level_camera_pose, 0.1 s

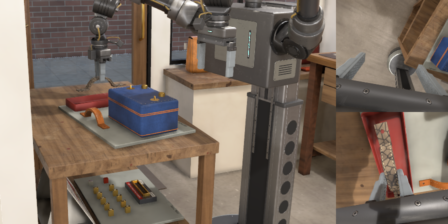R -261 462 1911, 0 100 0, 56 0 -83, 23. L 139 295 1354, 0 100 0, -59 0 81, 110. Base. Camera 586, 1 30 95, 100 -2 0
R435616728500600500556500417023 L535574589500600500441500581110 B500500500

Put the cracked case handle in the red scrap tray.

R434618728500600500554500416014 L535574588
